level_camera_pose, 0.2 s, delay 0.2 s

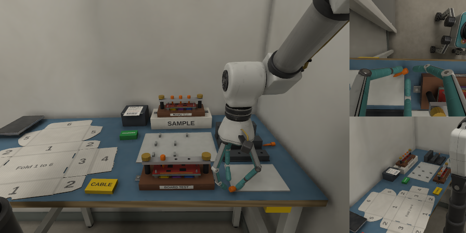R 142 398 425, 0 100 0, -86 0 51, 28, tips 0 -20 199, 17 10 199, -18 10 199. Base. Camera 435, -2 41 91, 100 4 0
R535600356500600500414500551028t500500500i500500500m500500500 B500500500

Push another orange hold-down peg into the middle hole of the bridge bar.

R535604356500600500415500552028m501499500
